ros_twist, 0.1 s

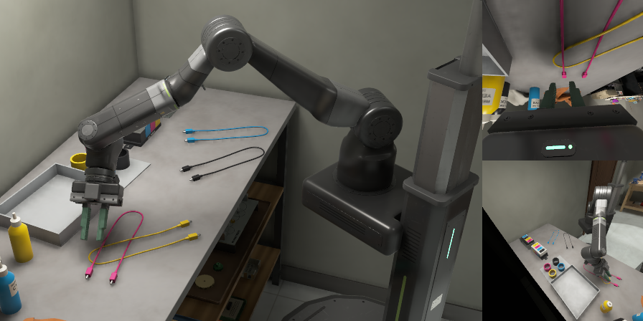R 313 670 905, -47 52 -72, -74 -67 1, 26. Base. Camera -735 1158 1810, 63 -57 -53, -67 -75 1

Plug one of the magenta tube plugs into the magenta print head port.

twist: {linear: {x: -0.017, y: 0.027, z: -0.050}, angular: {x: 0.00, y: 0.00, z: 0.00}}
gripper: {position: 0.026}
cmd_vel: {linear: {x: 0.000, y: 0.000}, angular: {z: 0.00}}
